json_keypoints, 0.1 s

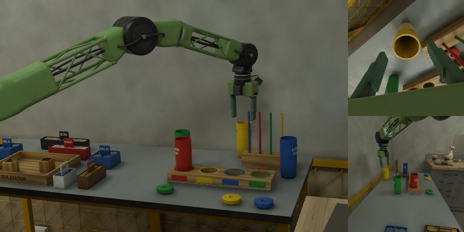R 1142 208 161, 0 0 -100, 47 -88 0, 78. Base. Camera 192 -1573 675, 34 91 -24, 93 -36 -5
{"arm": {"points": [1142.1, 208.0, 281.3, 1119.5, 251.4, 161.3, 1165.3, 165.1, 161.2]}, "base": [0.0, 0.0, 0.000]}

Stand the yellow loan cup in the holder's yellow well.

{"arm": {"points": [1142.1, 206.9, 274.2, 1119.5, 250.4, 154.3, 1165.3, 164.1, 154.2]}, "base": [-0.1, 0.0, 0.000]}
